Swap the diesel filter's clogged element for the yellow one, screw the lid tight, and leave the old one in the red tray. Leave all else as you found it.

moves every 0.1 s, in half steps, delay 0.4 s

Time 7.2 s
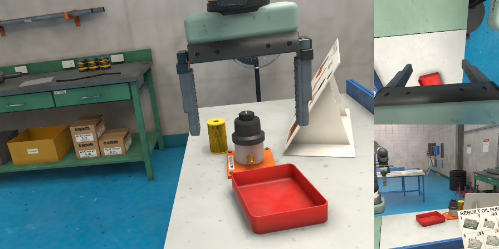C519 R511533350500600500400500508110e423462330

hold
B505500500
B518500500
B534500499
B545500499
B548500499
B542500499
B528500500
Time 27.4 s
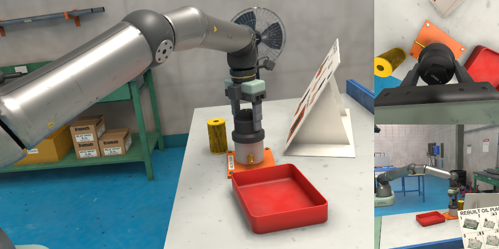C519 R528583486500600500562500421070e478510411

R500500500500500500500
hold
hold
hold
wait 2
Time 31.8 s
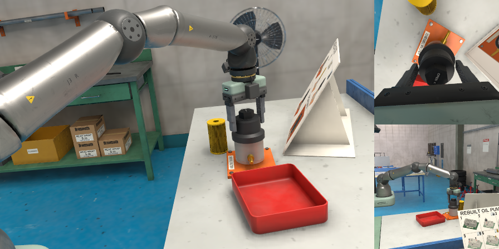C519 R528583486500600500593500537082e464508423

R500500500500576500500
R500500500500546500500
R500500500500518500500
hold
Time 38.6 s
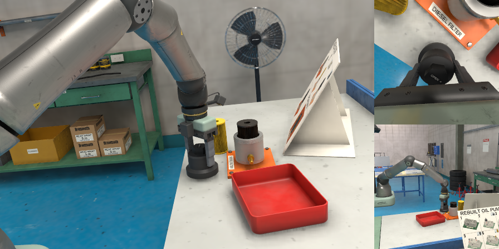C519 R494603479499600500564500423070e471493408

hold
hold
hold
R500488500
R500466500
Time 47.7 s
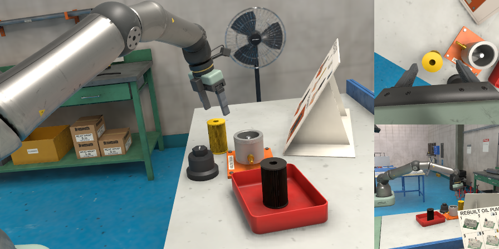C519 R509579513520597512553500416085e462506424

R500514500
R499528502
R499540502
R500542500
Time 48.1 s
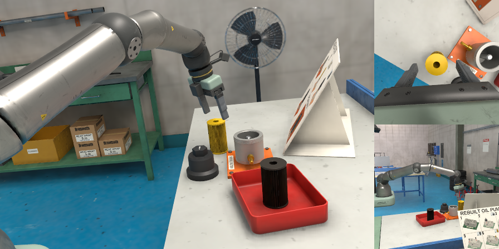C519 R509582515520597512553500415085e462509426

R500536500
R500526500
R500516500
hold
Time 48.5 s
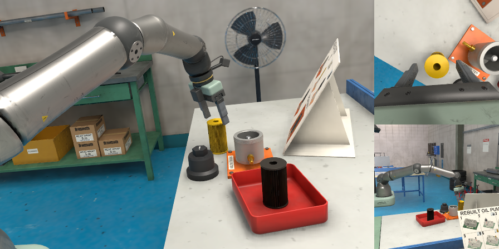C519 R509588515520597513553500416085e462512426

hold
hold
R500500500500500500460
R500500500500500500460
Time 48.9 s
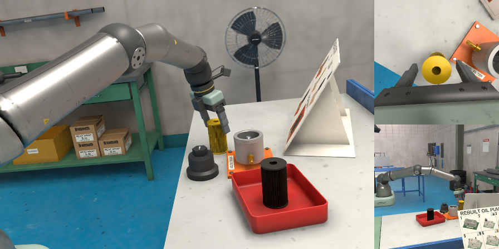C519 R509594515520597513553500415085e462515427

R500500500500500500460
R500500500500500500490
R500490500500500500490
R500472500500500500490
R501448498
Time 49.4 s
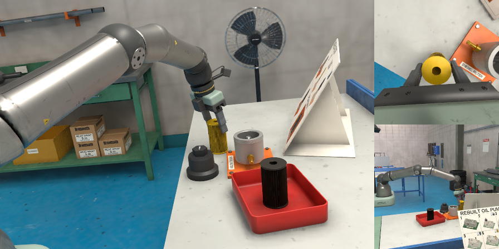C519 R509594515520597513553500416056e462515427

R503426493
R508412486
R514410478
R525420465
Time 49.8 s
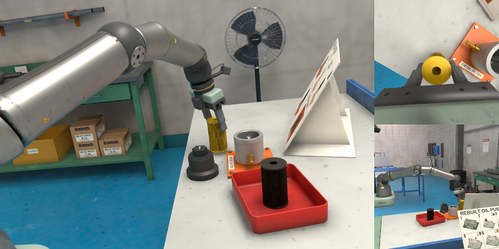C519 R509591515520597513554500416056e462513427

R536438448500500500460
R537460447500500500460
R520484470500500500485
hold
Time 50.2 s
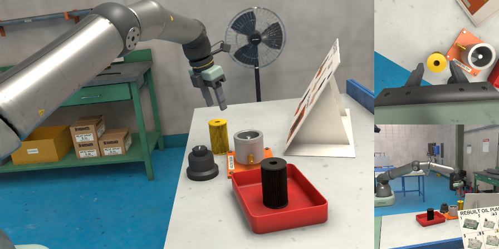C519 R511573512520597513554500416048e462504423

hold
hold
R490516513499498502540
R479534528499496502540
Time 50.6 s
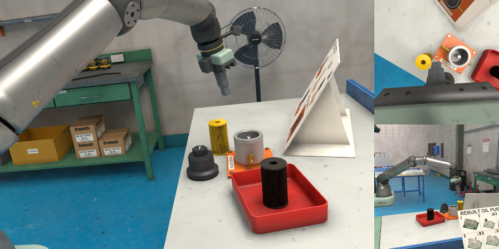C519 R517563503521597513554500416000e465494415

R470556541499494502540
R467568544498492504540
R476568533497494503540
R488554517499496502500
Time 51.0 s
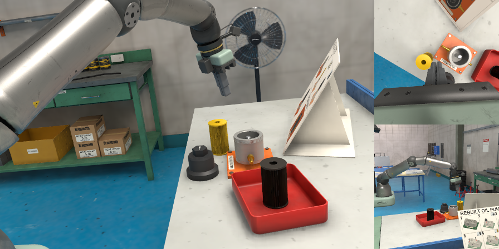C519 R516565504520597513554500416016e465496416

R496528505
hold
hold
hold
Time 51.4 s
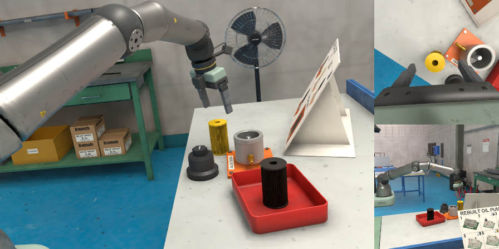C519 R510578512517598512558500419096e463507424

R500514500
R500530500
R500540500
R499542497498500499500
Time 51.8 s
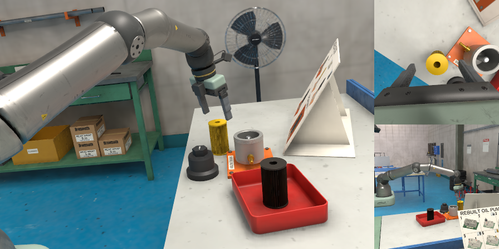C519 R510582513517598513559500419096e463509424

R498538499
R499528502
hold
R501504498
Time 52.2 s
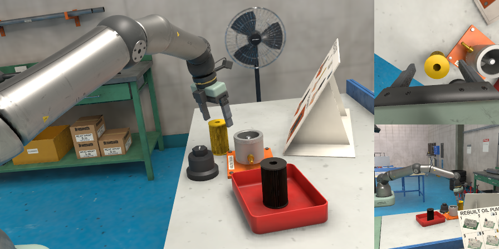C519 R510589513517598512559500419096e464511425

hold
hold
R500500500500500500460
R500500500500500500460
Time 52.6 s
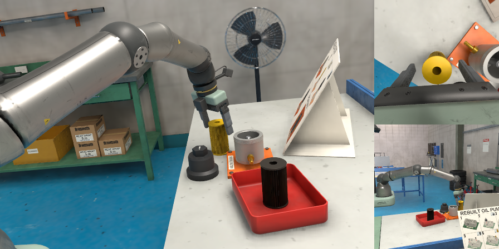C519 R509594513517598512559499419096e464514426

R500500500500500500460
R500500500500500500460
R500496500500500500490
R500480500500500500490
R500460500500500500490
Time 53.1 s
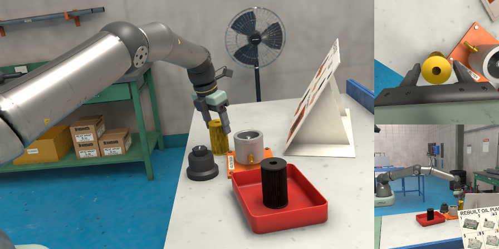C519 R509594513517598512559499419057e464514426

R500434500
R500412500
R501402498
R506404492
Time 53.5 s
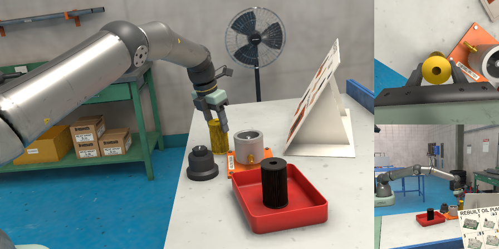C519 R509592513517598512559499419055e464513425

R524430467
R542456440
R553480425
R555494422
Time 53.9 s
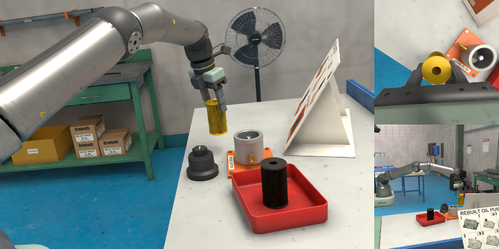C519 R510574513517598512559500419055e462506424

R553506421
R550514428
R532524453
R513530480
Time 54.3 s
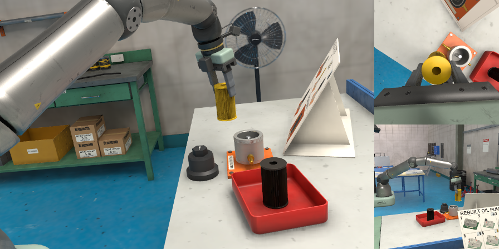C519 R518563501517598512559499419055e466495415

R502520495
R503506499500500500500
hold
R500500500
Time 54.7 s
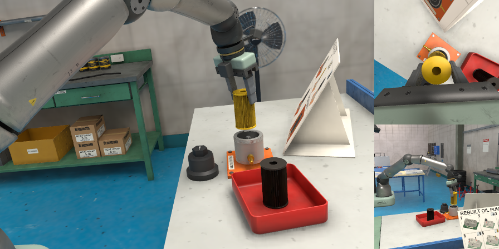C519 R528566487517598512559500419055e472490404

hold
R500508500
R500516500
R500520500
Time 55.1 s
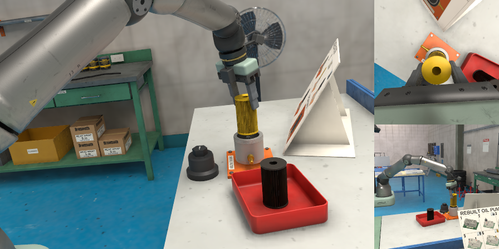C519 R529569486517598512559500419055e472490404

R498520499
R498526499
R500530500
R500534500
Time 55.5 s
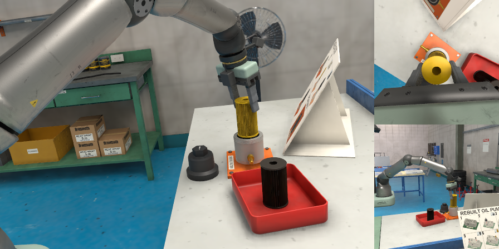C519 R529571486517598512559500419055e473491404

R500538500
R500538500
R500536500
R500530500
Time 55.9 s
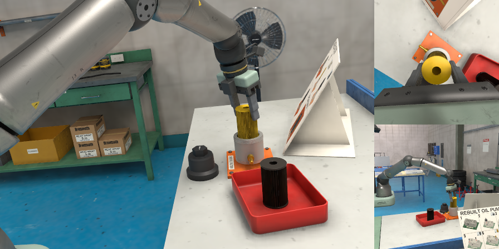C519 R528577486517598512559500419055e473493405

R500522500
R500510500
R500504500
hold
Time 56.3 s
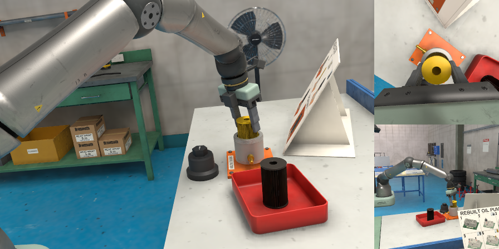C519 R528586486517598512559500419055e475496406

hold
R500500500
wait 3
R500500500500500500540
R500500500500500500540
R500500500500500500539
hold
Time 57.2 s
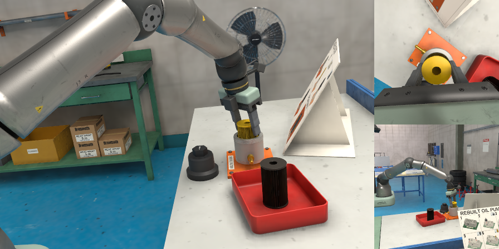C519 R528587486517598512559500419055e475497407

R500492500
R500474500
R494452499499500502500
R476434496498500504500
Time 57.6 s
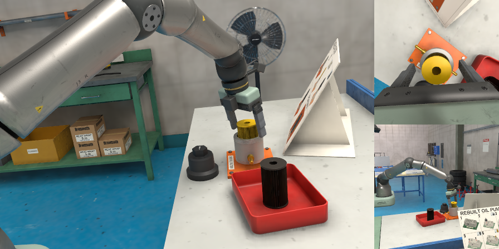C519 R528587486517598512559500419096e475497407

R451436491497500507500
R423464485494500508500
R404494483491500509500
R396506482491500511500
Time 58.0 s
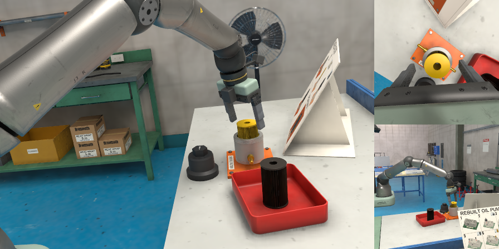C519 R527580486516598512559500419096e474494406

R403518483492500512500
R421542486492500512500
R445560491492500512500
R472562494493500510500
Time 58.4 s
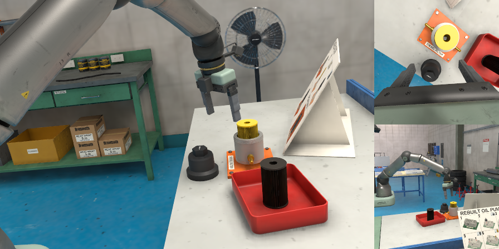C519 R509573483510599507559500419096e468483402

R491546496495500506500
R498524499
hold
hold
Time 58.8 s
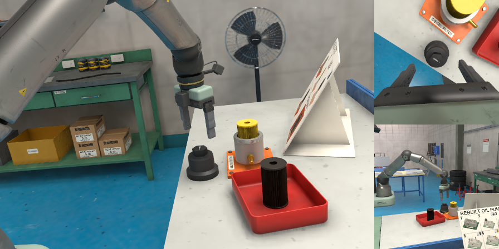C519 R494583480502600502559500419096e465481403

hold
hold
R500518500
R500540500
R502556501
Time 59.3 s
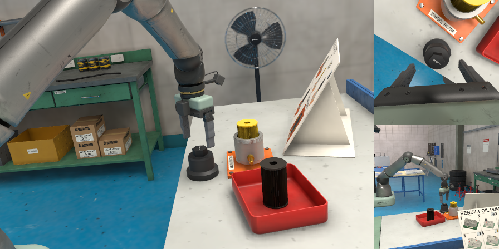C519 R493588479500600500559500419096e467485405

R500562500
R500552500
R500536500
R500518500
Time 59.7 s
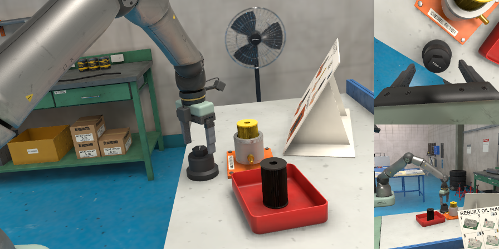C519 R494594479500600500559500419096e467487406

hold
hold
R500498500500500500460
R500500500500500500460
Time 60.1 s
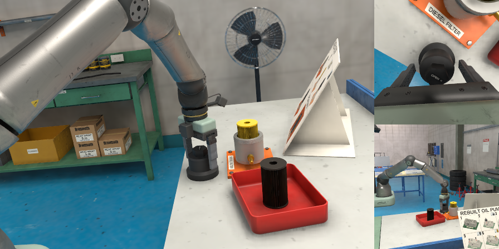C519 R494604479500600500559500419096e469493409

R500500500500500500460
R500500500500500500490
R500496500500500500490
R500482500500500500490
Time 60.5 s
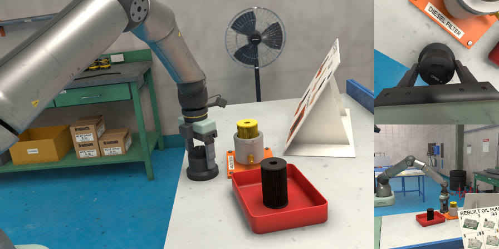C519 R494604479500600500559500419071e469493410

R500460500
R500434500500498500500
R500414500500496500500
R500404500500494500500
R503400499500494500500
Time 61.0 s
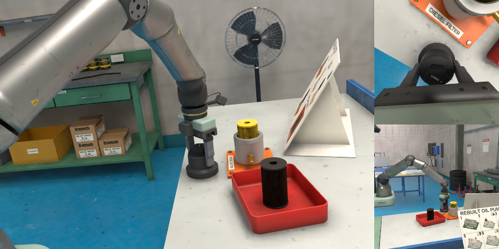C519 R494601480500600500559500419070e469492409

R506402501500494500500
R518410504500494500500
R551438510499494502500
R581468515499494502500
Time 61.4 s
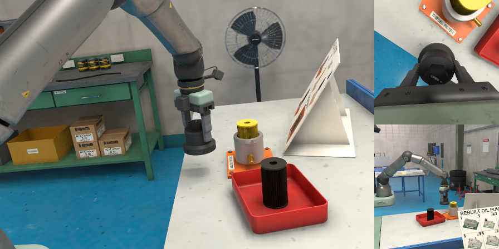C519 R494582479500600500562500421070e466483404

R596492517500494500500
R595500518501494498500
R593508518501494498500
R585516516500494500500
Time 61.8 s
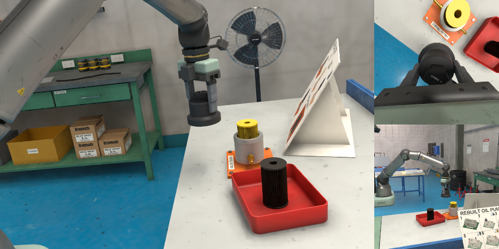C519 R502565481500600500565500424070e465480401

R555524509500494500500
R526528505
R508516501
R502506501
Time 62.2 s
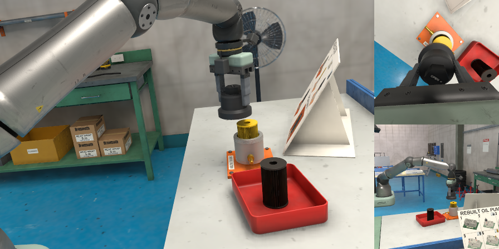C519 R523566485499600500569501428070e473496408

R500500500501500498500
hold
R500498500
R500500500
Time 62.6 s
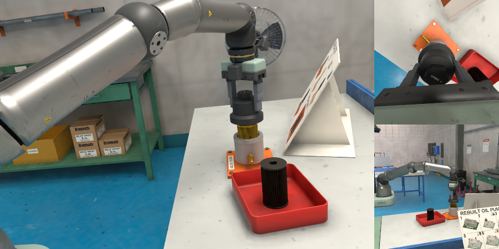C519 R528570486499600500570500429070e475507412

R500512500500496500500
R500524500500494500500
R500532500500494500500
R500536500500494500500
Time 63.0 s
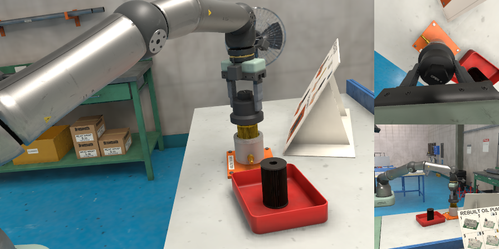C519 R528570486500600500570500429070e475506412

R500536500
R500530500
R501522498
R501518498
